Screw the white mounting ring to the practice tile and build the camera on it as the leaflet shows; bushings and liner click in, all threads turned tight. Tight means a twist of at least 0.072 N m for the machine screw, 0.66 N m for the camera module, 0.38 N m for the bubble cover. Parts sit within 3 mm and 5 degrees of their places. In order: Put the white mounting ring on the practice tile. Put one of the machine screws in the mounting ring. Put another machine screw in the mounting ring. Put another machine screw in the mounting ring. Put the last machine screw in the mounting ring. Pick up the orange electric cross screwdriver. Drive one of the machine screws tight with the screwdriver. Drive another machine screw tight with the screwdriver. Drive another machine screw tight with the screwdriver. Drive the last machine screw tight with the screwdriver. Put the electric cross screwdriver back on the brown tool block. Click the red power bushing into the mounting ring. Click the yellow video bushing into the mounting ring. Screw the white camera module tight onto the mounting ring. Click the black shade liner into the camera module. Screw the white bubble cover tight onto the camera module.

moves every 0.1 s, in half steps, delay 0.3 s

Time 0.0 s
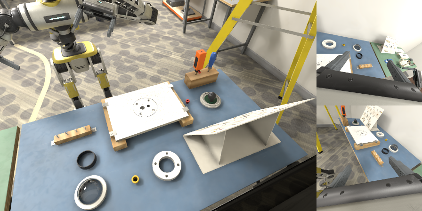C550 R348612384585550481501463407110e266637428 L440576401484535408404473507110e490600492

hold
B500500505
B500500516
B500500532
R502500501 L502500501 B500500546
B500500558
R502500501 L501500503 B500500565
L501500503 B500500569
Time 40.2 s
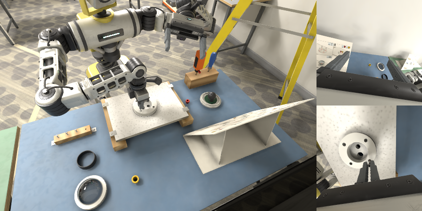C550 R482651370500600500542500409008e418603338 L523576364494535407404473496110e563599460

R498508493
R496508494
hold
R496506499
R494508500
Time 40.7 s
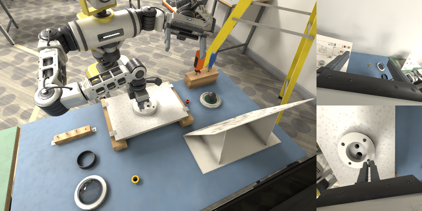C550 R482651369500600501542500409008e417603338 L523576364494535407404473496110e563599460

hold
R496508501
R495508502
R494508504
R496508505
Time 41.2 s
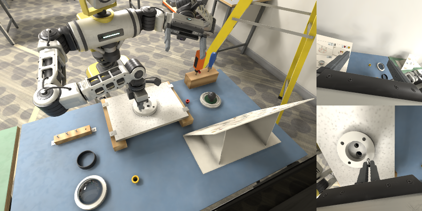C550 R481651369501600500542500409008e416603337 L523576364494535407404473496110e563599460

R498506506
R501508504
R503508503
hold
R501506503502504501500
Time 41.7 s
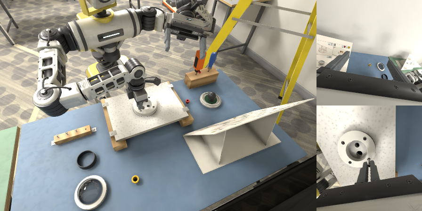C550 R481651370500600500542499409008e416603337 L523576363494535407404473496110e563599460

R502506501
R500508500500498500500
R500508500500494500500
R498506499500494500500
R499508497500500500500
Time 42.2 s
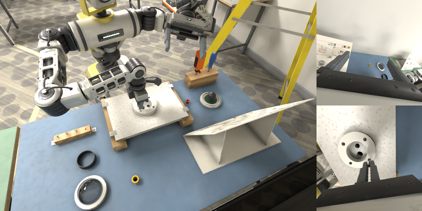C550 R481651370500600500541500409008e417603338 L523576363494535407404473496110e563599460

R499508497500506500500
hold
hold
R499506497499496502500
R496506499499494502500
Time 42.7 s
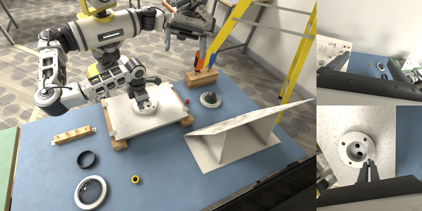C550 R481651370501600500542500409008e417603338 L523576364494535407404473496110e563599460

R496508499500498500500
R496508499502506501500
R498508499501508503500
R497508501499502502500
R497508503499496502500
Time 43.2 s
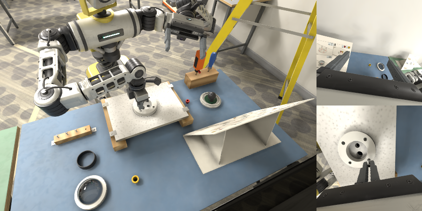C550 R481651370501600500543500410008e416603337 L523576364494535407404473496110e563599460

R497506503500492500500
R499508502502496501500
R499508502501504503500
R501506504501508503500
R501508503
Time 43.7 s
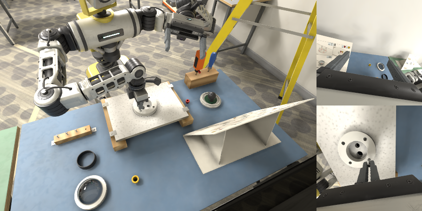C550 R481651370501600500543499410008e417603337 L523576363494535407404473496110e563599460

R502508501502498501500
R500506500500492500500
hold
R499508497500502500500
R498508495502508501500
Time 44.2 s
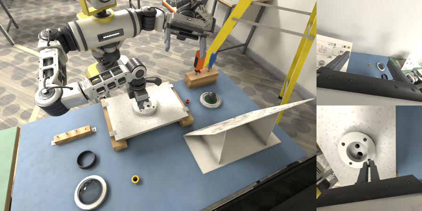C550 R481651370500600500541500409008e417603338 L523576364494535407404473496110e563599460

hold
R497506497500500500500
R494508498500494500500
R496508499499494502500
R496508501499500502500
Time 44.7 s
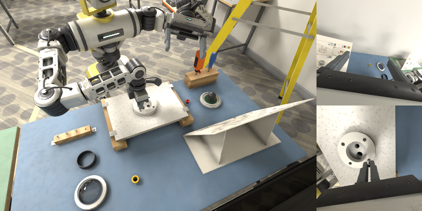C550 R481651370500600501541500409008e417603338 L523576364494535407404473496110e563599460

R497508503499506502500
hold
R496506505
R498508506502496501500
R501508504502492501500
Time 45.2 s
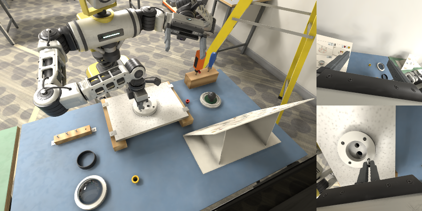C550 R481651370501600500541500409008e416603337 L523576364494535407404473496110e563599460

hold
hold
R499498502502502501500
R497490501502506501500
R494484498500506500500
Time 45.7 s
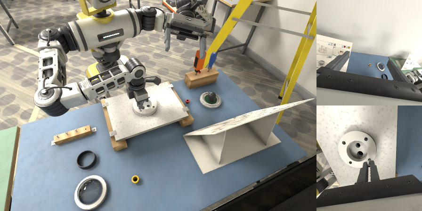C550 R481651370500600500544500410008e417603338 L523576364494535407404473496110e563599460

R493486495
R495492496499502502500
hold
hold
hold
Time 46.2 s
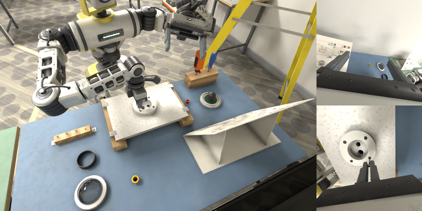C550 R480649370500600500541500409008e416602337 L523576363494535407404473496110e563599460

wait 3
R506502502505498498500
R508504503508496495500
R506506502508498495500
R504506501506498496500
hold
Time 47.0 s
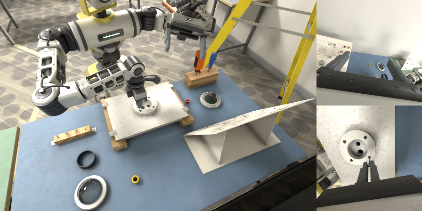C550 R480648370500600501541501409008e416602337 L523576363494535407404473496110e563599460

hold
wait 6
R500504500
R500506500
R500508500
R500508500
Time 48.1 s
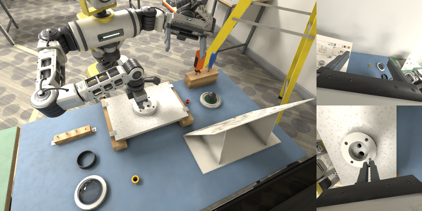C550 R481650370503600506543504410008e414604337 L523576363494535407404473496110e563599460

R500510500
R500510500
R501508498
R499508497
R499510497
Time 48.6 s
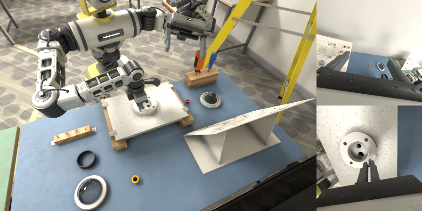C550 R481652370503600506543504410008e414605337 L523576363494535407404473496110e563599460

R498510499
R500508500
R500508500
R500510500
R500510500
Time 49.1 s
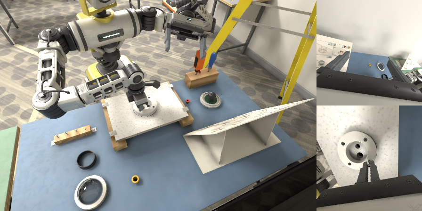C550 R481654370503600506543504410008e414606337 L523576363494535407404473496110e563599460

R500510500
R500510500
R500508500
hold
hold
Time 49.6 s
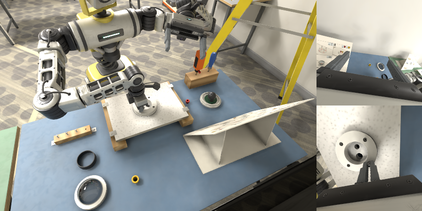C550 R481657370503600506543504410008e414607337 L523576363494535407404473496110e563599460

hold
R499500497
hold
R497502497
hold
hold
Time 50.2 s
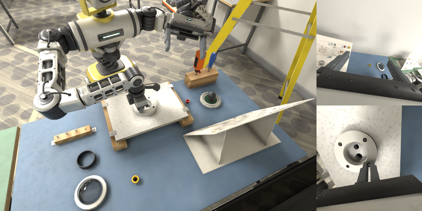C550 R481658370503600506543504410008e414608337 L524576363494535407404473496110e563599460

hold
hold
R498500499500500500513
hold
R500500500
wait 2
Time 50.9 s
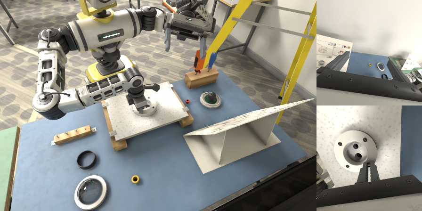C550 R480658369503600506543504410020e413608337 L524576363494535407404473496110e563599460

hold
R496492499 L512504509503498497500
R491484497499498502500 L527510519508494495500
R473470492499494502500 L550518533514488492500
R454460485498490499500 L570528547519482490500
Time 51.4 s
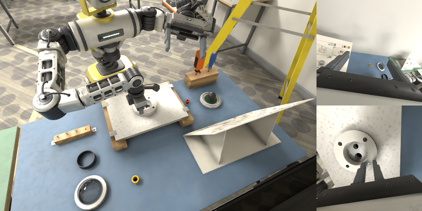C550 R480658369503600506543504410021e413608337 L524576364494535407404474496110e563599460

R431456479498486499500 L581538557523480485500
R413460475497482501503 L586544561525480484500
R402470471497480501500 L587548559528480487500
R397482469499478502500 L583548558527480491500
R395492468499478504500 L566542547522484491500
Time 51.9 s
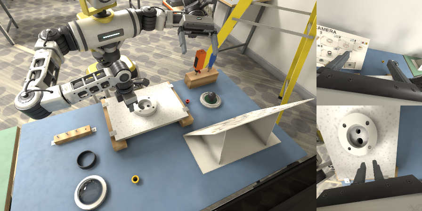C550 R468648366502600505551503414021e404603335 L541584375511549414403486479110e564597473

R395498468497480503500 L547534534517488494500
R393504467497480501500 L527520519
R393510467497480501500 L511508506503496499500
R397518469497480501500 L501502503
R400524470497480501500 L500500500
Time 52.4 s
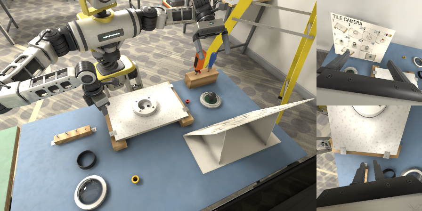C550 R440645357501600502566501425024e373600337 L559595388527564428407499464110e561595488

R406528472497482501500
R418528474497484501500
R441524481499488502500
R464518489499492502500
R483508494
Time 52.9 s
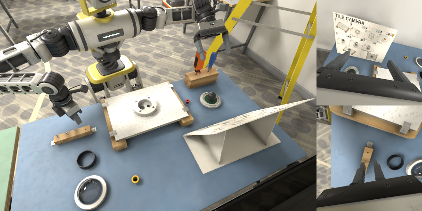C550 R412651349501600500579500438024e343596355 L559595388528564429407500463110e561595489

R494502498
hold
hold
hold
hold
hold
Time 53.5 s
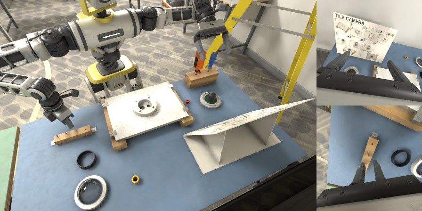C550 R405654347500600500582500443024e335594363 L559595388528564429407500463110e561595489

R503508503
R505518508
R507534509500498500500
R505548508
R502548505
R502540501
R500526500
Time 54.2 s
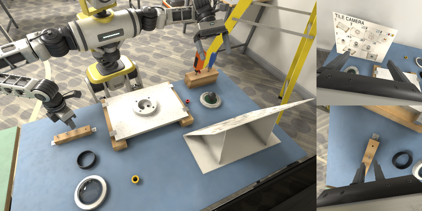C550 R406657348500600500582500443024e336595362 L559595388528564429407500463110e561595489

R500514500
hold
hold
R500500500500500500476
hold
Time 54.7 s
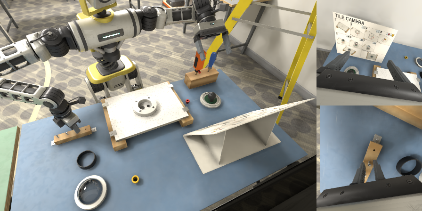C550 R407667349500600500582500443024e338597361 L559595388528564429407500463110e561595489

hold
hold
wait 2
R500490500
R500478500
R502462501
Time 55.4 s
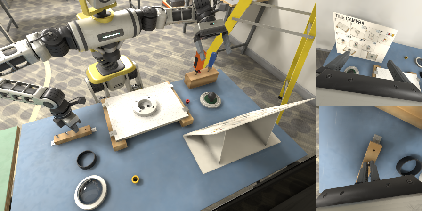C550 R407667349500600500582500443008e338597360 L559595388528564429407500463110e561595489

R504446501
R514434503
R527430508
R550434514e543502452
R568442518e566500435
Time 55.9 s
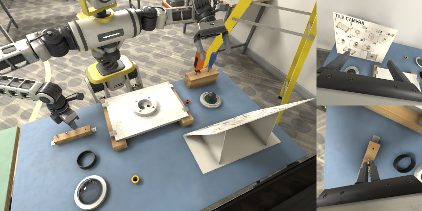C550 R407661349500600500582500443008e337595361 L559595388528564429407500463110e561595489

R583454524e589504426
R592468527e603506427
R598480529
R599486528
R600490528
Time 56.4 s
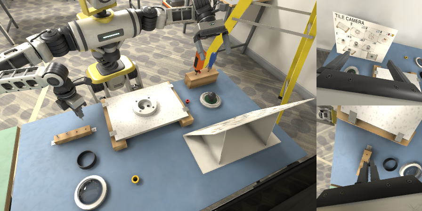C550 R422642353500600499582500443008e351596348 L559595388528564429407500463110e561594489

R602494531
R600498530
R600502528e611496494
R600508528e604496502
R600510528
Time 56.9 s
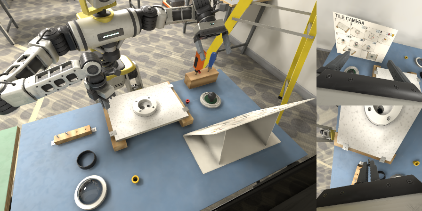C550 R449639361499600500582501443008e384597334 L559595388529564429407500463110e561594489

R600514528
R597520527
R588524526
R575526521
R555520514
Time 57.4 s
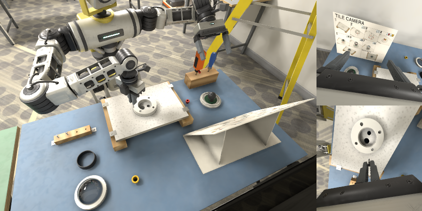C550 R477641369499600500582501443008e414597336 L559595388529564429407500463110e561595488

R531514507
R514508503
hold
hold
hold
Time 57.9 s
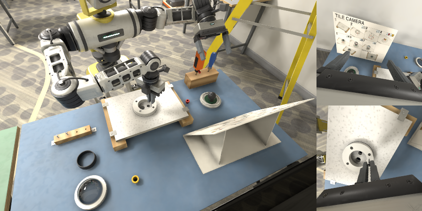C550 R494646374499600500582500443008e430599343 L559595388528564429407500463110e561595488

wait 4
R501502503
R505504504
R506506507
R504506506
R504508506503500499500
R503508503
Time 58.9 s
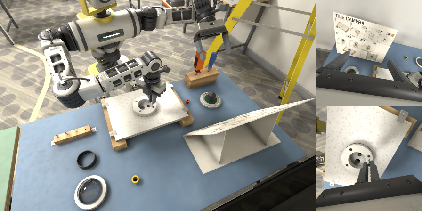C550 R495647374500600500582500443008e431599343 L559595388528564429407500463110e561595489

R501510503
R500510500
R500510500
R500512500
R500512500
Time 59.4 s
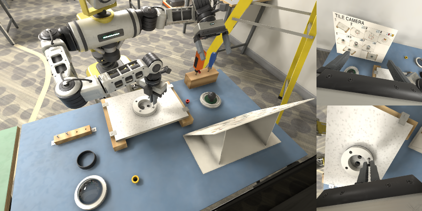C550 R496649375500600501582500443008e432600344 L559595388528564429407500463110e561595489

R500510500
R499510502
R499512502
R500512500
R500510500
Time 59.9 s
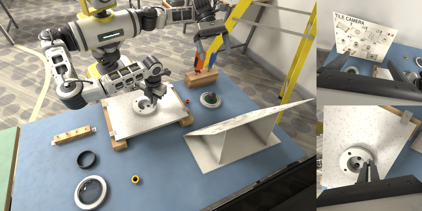C550 R496652376500600501582500443008e432602344 L559595388528564429407500463110e561595489

R500510500
R498510499
R498512499
R500510500
R500508500
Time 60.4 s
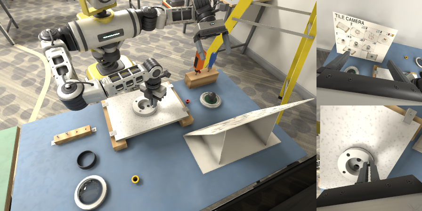C550 R496655376500600501582500443008e431603344 L559595388528564429407500463110e561595489

hold
R500502500
hold
hold
hold
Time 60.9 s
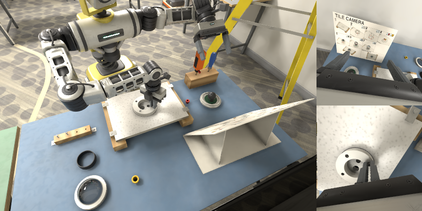C550 R496657376500600501582500443008e431605344 L559595388528564429407500463110e561595489

R500500500500500500513
hold
hold
hold
hold
hold
